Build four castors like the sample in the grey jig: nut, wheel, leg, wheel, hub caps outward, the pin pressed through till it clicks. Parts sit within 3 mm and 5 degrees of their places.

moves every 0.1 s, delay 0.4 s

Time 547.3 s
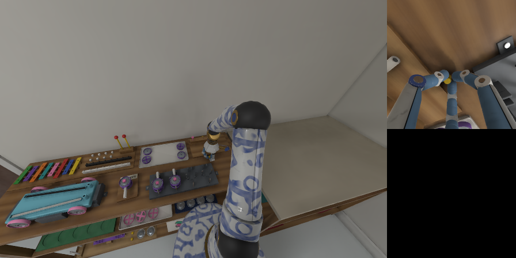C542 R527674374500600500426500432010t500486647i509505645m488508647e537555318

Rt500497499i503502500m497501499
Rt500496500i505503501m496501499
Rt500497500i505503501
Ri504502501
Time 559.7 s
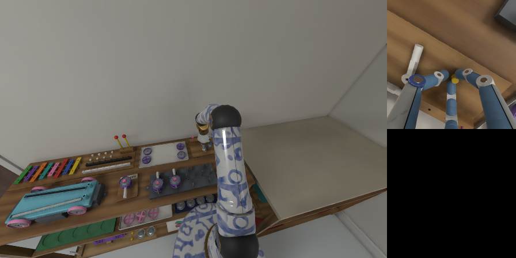C542 R522672393521598504405521478015t500485647i514508647m486508647e521563326

R496501499504500482500
R495501499504499482500i496499499
R496501498504500482500
R496502498504500482500i496500499
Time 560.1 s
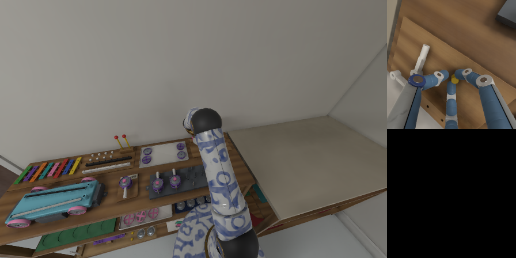C542 R520671393546588510414547481014t500485647i514508647m487507647e507565325

R496502499503500482500
R496502499503500482500m504499499
R497503499504500482500
R498502499503499486500i495500498
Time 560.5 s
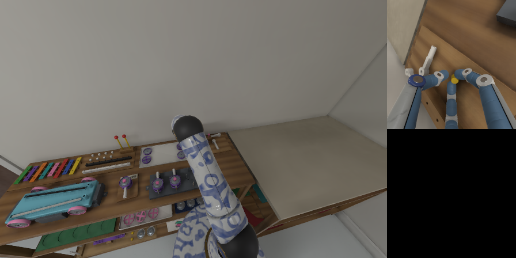C542 R519671393567572515429569484014t500485647i514507647m487508647e493572325

hold
R500501500501500499500m505499498
hold
R500500500
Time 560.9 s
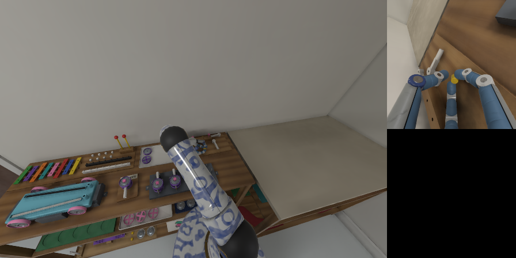C542 R518671393584550518451586489014t500485647i513507647m487507647e482584325

hold
hold
hold
Rt500494500i500504499m500503498
